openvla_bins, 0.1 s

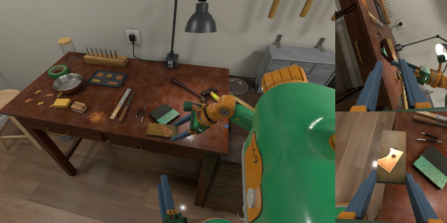R 30 76 700, -61 39 69, 16 -79 59, 52. L -15 205 525, -19 -61 77, 27 -78 -56, 32. Camera 644, -2 -69 -73

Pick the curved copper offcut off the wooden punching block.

123 135 122 127 118 119 133 128 130 135 133 130 120 103
